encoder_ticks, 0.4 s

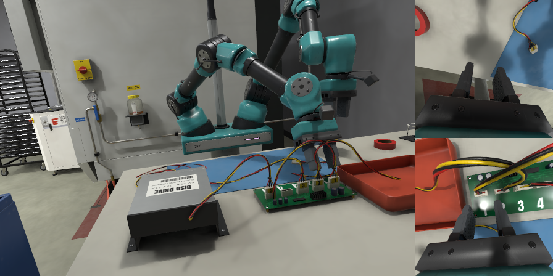R joints -26 68 66 -54 37 62, 839 100 905, 51 1 -86, 2 -100 0, 36. L joints -6 33 100 -23 45 30, 645 256 976, 9 -8 -99, 16 -98 9, 36. Camera 1351 -213 1142, -96 8 -26, 11 99 -11
1750,2825,2795,1432,2465,2751,36,1983,2423,3191,1787,2564,2393,36

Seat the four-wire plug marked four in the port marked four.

1770,2703,2989,1341,2415,2844,36,1973,2503,3047,1956,2731,2417,36
